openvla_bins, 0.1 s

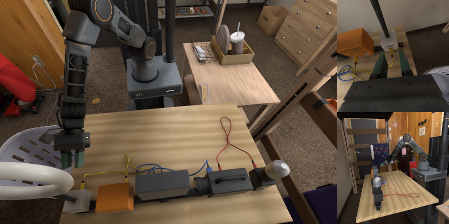R -325 178 529, 6 99 -10, -100 6 -4, 30. Base. Camera 667, 0 -60 -80

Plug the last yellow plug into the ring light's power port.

123 111 127 127 130 132 179 128 128 128
